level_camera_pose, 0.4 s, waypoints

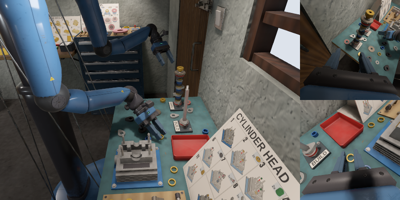R 36 559 593, 61 64 -47, -60 0 -80, 25. L 93 391 1010, 41 64 -65, -84 0 -54, 58. Base. Camera 589, -1 54 84, 100 2 0
R509640398561564453440500420025 L523598503541564435416500446058 B500500500

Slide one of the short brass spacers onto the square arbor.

R516604403561564453439500421000 L523598502
